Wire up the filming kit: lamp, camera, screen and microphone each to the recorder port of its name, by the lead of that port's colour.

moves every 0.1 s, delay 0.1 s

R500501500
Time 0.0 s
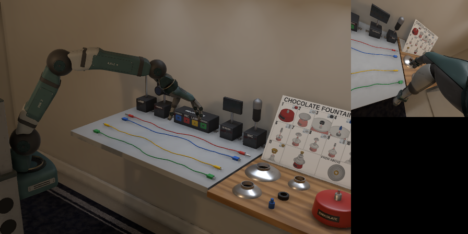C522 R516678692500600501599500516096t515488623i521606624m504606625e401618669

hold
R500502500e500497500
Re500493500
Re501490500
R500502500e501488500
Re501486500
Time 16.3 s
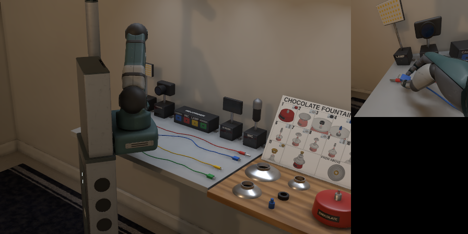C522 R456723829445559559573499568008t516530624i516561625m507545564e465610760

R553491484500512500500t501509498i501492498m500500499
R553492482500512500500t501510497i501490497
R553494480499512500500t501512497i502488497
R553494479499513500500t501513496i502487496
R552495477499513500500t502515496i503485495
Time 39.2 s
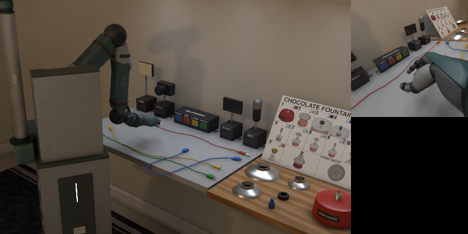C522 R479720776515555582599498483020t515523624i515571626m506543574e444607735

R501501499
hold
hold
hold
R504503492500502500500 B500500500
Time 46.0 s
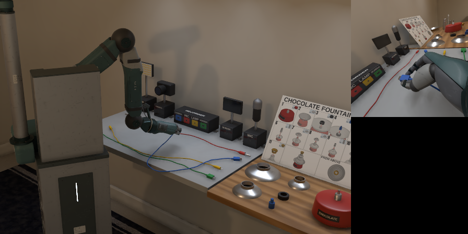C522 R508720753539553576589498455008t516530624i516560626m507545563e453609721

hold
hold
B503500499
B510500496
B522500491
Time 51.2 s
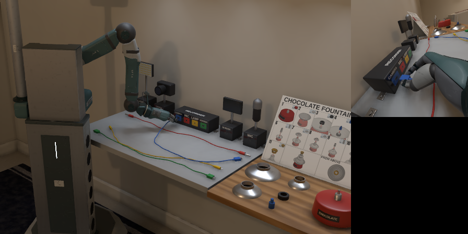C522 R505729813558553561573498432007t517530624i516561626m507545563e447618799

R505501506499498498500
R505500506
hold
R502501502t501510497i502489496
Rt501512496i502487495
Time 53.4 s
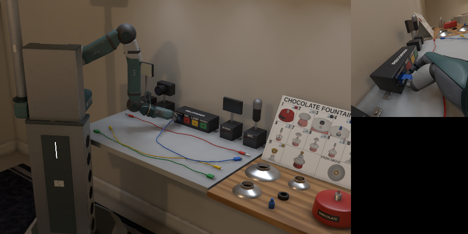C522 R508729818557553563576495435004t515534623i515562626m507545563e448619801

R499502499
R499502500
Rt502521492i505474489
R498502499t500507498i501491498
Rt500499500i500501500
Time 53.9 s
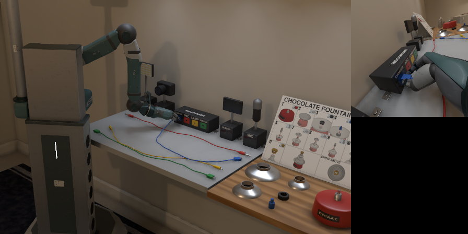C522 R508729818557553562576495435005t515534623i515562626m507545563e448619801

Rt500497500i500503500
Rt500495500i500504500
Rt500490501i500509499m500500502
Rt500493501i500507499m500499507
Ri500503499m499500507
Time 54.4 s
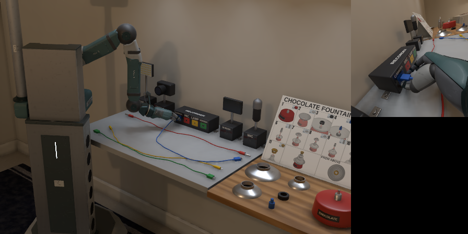C522 R507730817557553562576495435017t515526624i515570626m507544564e448619801

Ri500499500m499500506
R499500500m500500505
R498498499
R495493496500501500500m500500502
R493488492m500500501
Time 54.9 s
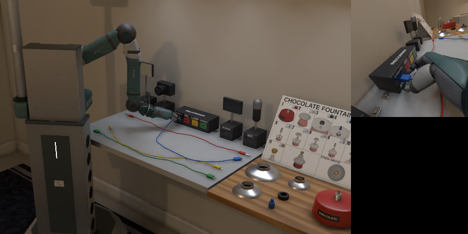C522 R507729817557553562575495435019t515523624i515571626m506544573e448618801

R490482489499502500500
R489480489498501500500
R491483492492498499500
R493488496487495499500
R495492499484493500500
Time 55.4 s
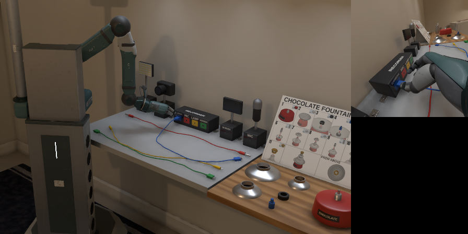C522 R502720812558558558575490435019t515523624i515571626m506544574e442610798

R496495500483493500500
R497496500483492500500
R497496500483492500500
R496496501483492500500
R496496501483491500500
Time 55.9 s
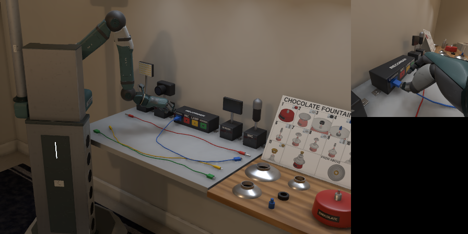C522 R500717811551573546583472451019t515523624i515571626m506544574e436604798

R496496501483491500500
R496496501483491500500
R496497501483491500500
R496497501483491500500
R496497501484491500500
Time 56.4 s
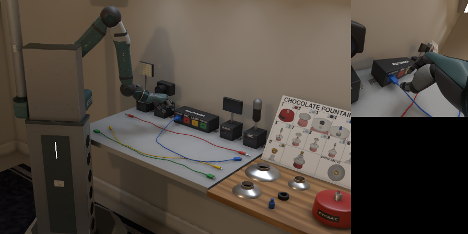C522 R497716811545584529589461475019t515523624i515571626m506544574e431599798

R496496501484491500500
R496497501484491499500
R496497501483491499500
R496497501483490500500
R496497501484490500500
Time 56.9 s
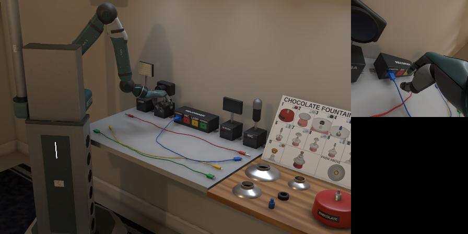C522 R495714810543590510590456503019t515523624i515571626m506544574e427595798

R496497501484491499500
R496498501484491499500
R496498501485491499500
R496498501486492500500
R497499500489493500500
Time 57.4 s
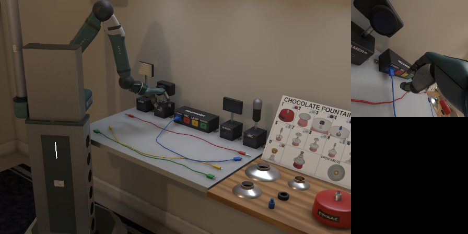C522 R493712810544589492587459529019t515523624i515571626m506544574e422592799

R498499500493496500500
R499501500497498500500
hold
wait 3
B500500501
B497500506
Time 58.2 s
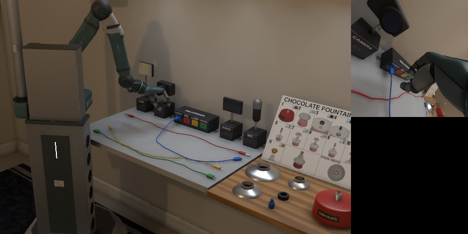C522 R493711810545588487585462537019t515523624i515571626m506544574e421591799

B492500514
B486500524
B481499534
R500501500 B476499544
R500501501 B471499552
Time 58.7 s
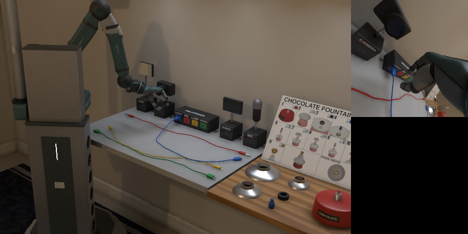C522 R490711812546588489582462542019t515523624i515571626m506544574e419591797

B467498558
B463498566
B459497572
R499501500 B456497577
B454496581
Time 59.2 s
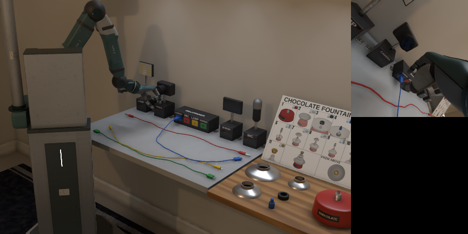C522 R481711819547588499571462559019t515523624i515571626m506544574e414591789

B452496583
B451496585
B450496585
B451496586
B452496584
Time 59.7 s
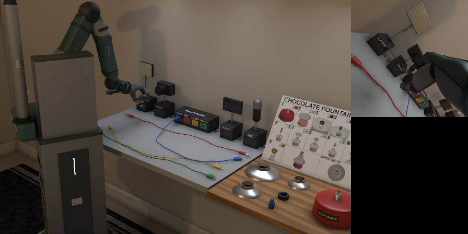C522 R465711824545588514551462578019t515523624i515571626m506544574e411591775

B453496582
B455496578
B458497573
B461497567
B464497561
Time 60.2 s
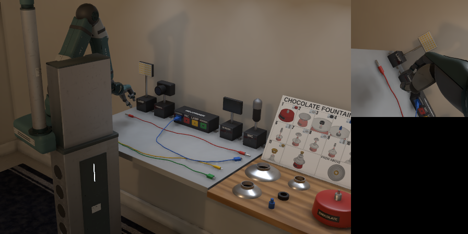C522 R449711824539588526526462589019t515523624i515571626m506544574e411591762

B468498555
B474498545
R500502501 B479498536
B484499528
B489499518
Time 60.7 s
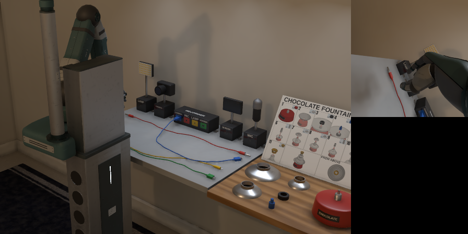C522 R440711822534588533509462592019t515523624i515571626m506544574e414591754

R501501500 B494499510
B496499504
B493499499
B486499494
B478499488
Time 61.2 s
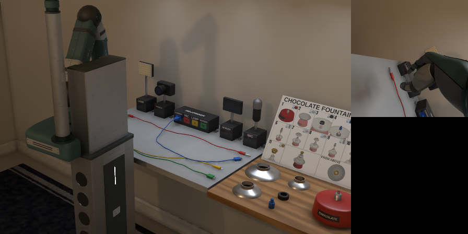C522 R439711821533588534506462592019t515523624i515571626m506544574e416591752

B470500482
B463500476
R501501500 B457501472
B452501469
B446502467
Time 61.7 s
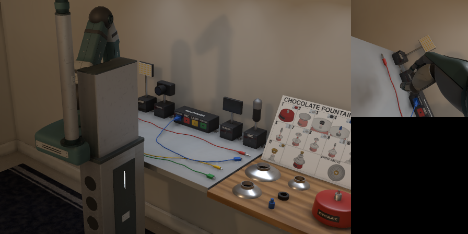C522 R458711811534588532511462592019t515523624i515571626m506544574e431591743

B440502465
B436503463
B432503462
B429503461
B426504461
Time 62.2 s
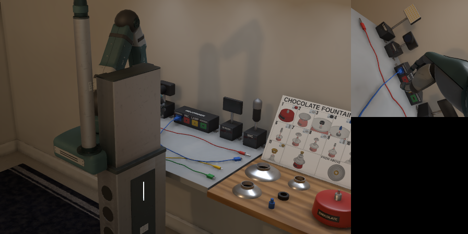C522 R496711787538588528521462590019t515523624i515571626m506544574e461591723

R501501499 B424504460
B422504462
B422504463
B423504462
B424504464
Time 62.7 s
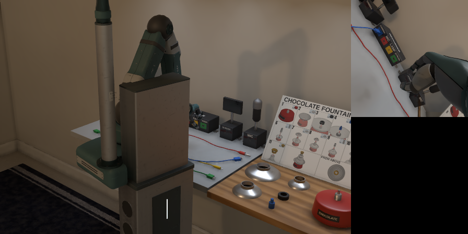C522 R538711752541588522534462586019t515523624i515571626m506544574e495591693

B426503466
B428503467
B431503468
B434503469
B439502472
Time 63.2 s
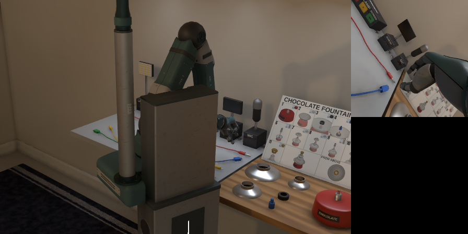C522 R574711713544588517545462581019t515523624i515571626m506544574e523591660

B444502475
B450502477
B455502479
R499501500 B462501483
B468501486
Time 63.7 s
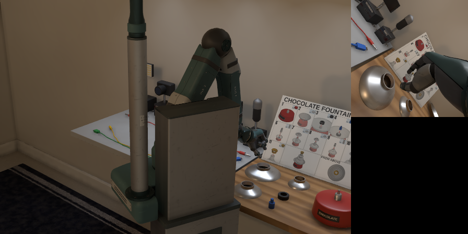C522 R597711681545588513552462577019t515523624i515571626m506544574e542591633

B475501489
B482501492
B490501497
hold
hold
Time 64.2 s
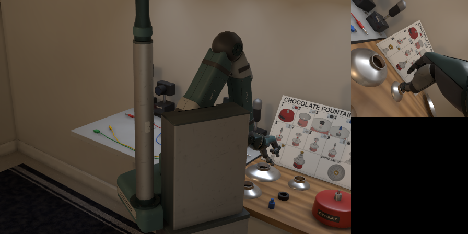C522 R605711667546588511555462575019t515523624i515571626m506544574e548591622

hold
hold
hold
hold
hold
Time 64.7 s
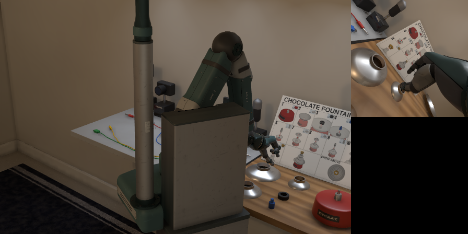C522 R605711667546588511555462575019t515523624i515571626m506544574e548591622

hold
hold
R497500506498497499500t500499500 B500500500
R493500513496494497500
R488500521494490495500
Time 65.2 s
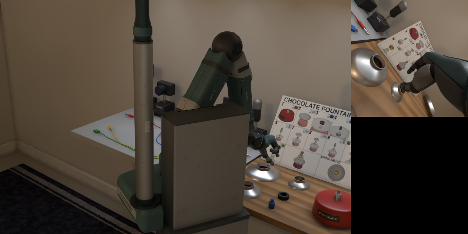C522 R605711668546588511553463577019t515523624i515571626m506544574e548591622

R484502527493487494500
R482504530491485493500
R480506532491484493500
R479508533491484492500
R478510533492484492500
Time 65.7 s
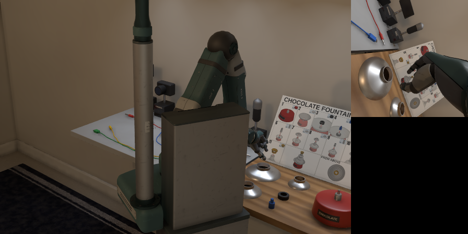C522 R597712682554584511528470591020t515523624i515571626m506544574e545592627

R478511533492484492500
R477512532492484491500
R476514532493484491500
R476515532493484491500
R475516532493484491500
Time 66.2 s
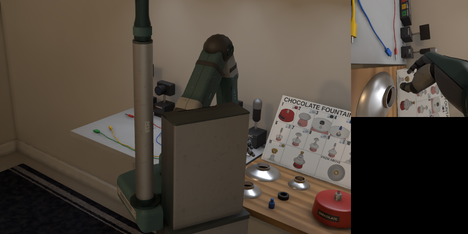C522 R586717698563576516497482598020t515523624i515571626m506544574e543596638

R474518532494484490500
R475520530494485491500
R477520528495486491500
R481517522496489493500
R486513515498492495500
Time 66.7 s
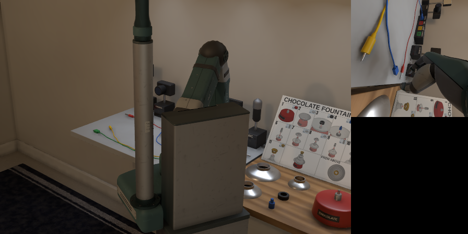C522 R575726713569567526469495595020t515523624i515571626m506544574e539605650

R492508508499496498500
hold
hold
hold
hold
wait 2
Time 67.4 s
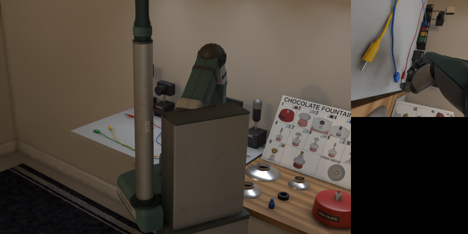C522 R572728716570566528465498593020t515523624i515571626m506544574e538608653

R500501501
hold
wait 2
R503506500
R505512501500501500500
R506515502
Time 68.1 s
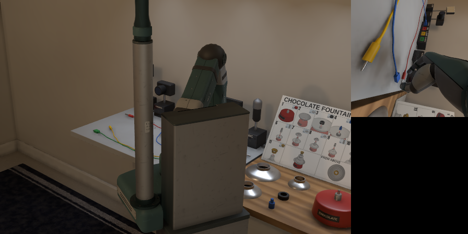C522 R573729716570566528465498594020t515523624i515571626m506544574e539608654

R504515502
R503513501
R502511500
R501507500500500500500
hold
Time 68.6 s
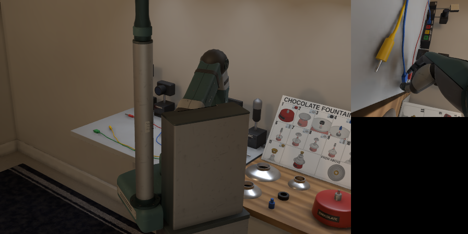C522 R575736717570566527466498594020t515523624i515571626m506544574e541614657

hold
R500501500t500505500i500494500
hold
Rt500505500i500493500
Rt500504500i500493500
Rt500504500i501493500
